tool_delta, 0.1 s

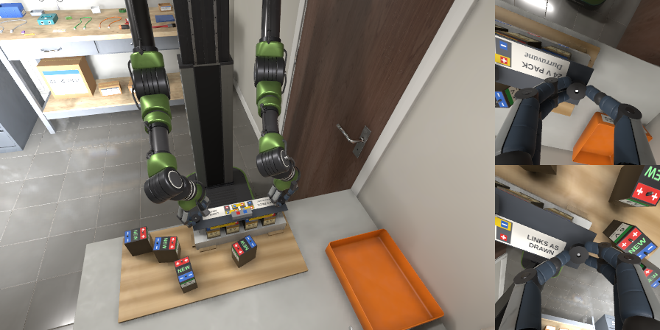R -139 742 451, 0 100 -1, -71 -1 -71, 19, tips 0 -18 144, 12 19 146, -12 17 145. L 154 743 531, -1 100 -1, 87 1 50, 19, tips 0 19 144, 12 -17 146, -12 -17 146. Base. Camera 901, 3 73 68, 100 -4 0

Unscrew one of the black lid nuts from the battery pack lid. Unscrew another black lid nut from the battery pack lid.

R500500499501500440485t500519492i500481493m500489496 L500500499500500440485t500481492i500513496m500512496 B500500500
